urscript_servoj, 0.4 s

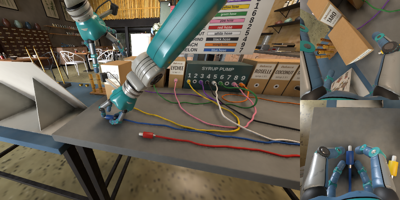R joints 103 14 -128 80 -130 -3 23, 500 76 21, 21 61 -76, 48 -74 -46, 32, tips 0 -23 123, 23 0 123, 0 22 122, -23 0 122. L joints 107 41 -103 84 -98 40 -38, 635 76 217, 59 -26 -76, -40 -91 0, 112, tips 0 63 123, 96 0 109, 0 -63 123, -96 0 109. Torso joints 444. Base. Head -9 28. Camera 167 -14 245, 88 -14 -46, -15 -99 0
servoj([1.8054, 0.2450, -2.2425, 1.3892, -2.2653, -0.0565, 0.3944]) # right
rq_move(191) # right
set_thumb([0.000, -0.023, 0.123]) # right
set_index([0.023, 0.000, 0.123]) # right
set_middle([0.000, 0.022, 0.122]) # right
set_ring([-0.023, 0.000, 0.122]) # right
servoj([1.8713, 0.7132, -1.8048, 1.4639, -1.7108, 0.6934, -0.6605]) # left
rq_move(29) # left
set_thumb([0.000, 0.063, 0.123]) # left
set_index([0.096, 0.000, 0.109]) # left
set_middle([0.000, -0.063, 0.123]) # left
set_ring([-0.096, 0.000, 0.109]) # left
set_torso([0.444])
set_base([0.000, 0.000, 0.0000])
set_head([-0.1543, 0.4814])

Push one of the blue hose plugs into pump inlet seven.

servoj([1.8024, 0.2432, -2.2436, 1.3871, -2.2654, -0.0573, 0.3942]) # right
rq_move(208) # right
set_thumb([0.000, -0.019, 0.124]) # right
set_index([0.018, 0.000, 0.123]) # right
set_middle([0.000, 0.018, 0.123]) # right
set_ring([-0.019, 0.000, 0.123]) # right
servoj([1.8708, 0.7129, -1.8046, 1.4626, -1.7097, 0.6934, -0.6621]) # left
rq_move(28) # left
set_thumb([0.000, 0.062, 0.123]) # left
set_index([0.095, 0.000, 0.109]) # left
set_base([0.000, 0.000, 0.0002])
set_head([-0.1518, 0.4814])
